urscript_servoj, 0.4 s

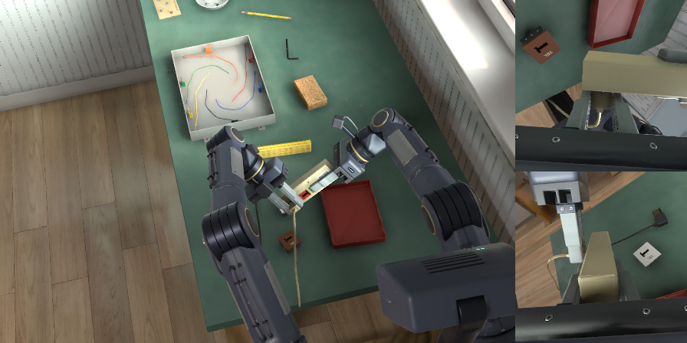R joints -32 62 -33 55 62 79 103, 578 120 192, -14 76 -64, 93 -12 -34, 29. L joints 8 49 0 57 18 98 -6, 535 179 164, -35 -64 -68, 14 -76 64, 24. Torso joints 472. Camera -395 233 1533, 60 1 -80, -6 -100 -6
servoj([-0.5664, 1.0818, -0.5819, 0.9575, 1.0780, 1.3774, 1.8046]) # right
rq_move(188) # right
servoj([0.1447, 0.8626, 0.0019, 0.9984, 0.3208, 1.7054, -0.0982]) # left
rq_move(200) # left
set_torso([0.472])

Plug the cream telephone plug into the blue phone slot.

servoj([-0.5533, 1.0909, -0.5692, 0.9341, 1.0781, 1.4205, 1.8027]) # right
rq_move(255) # right
servoj([0.1406, 0.8245, -0.0074, 1.0550, 0.3259, 1.6926, -0.0613]) # left
rq_move(255) # left
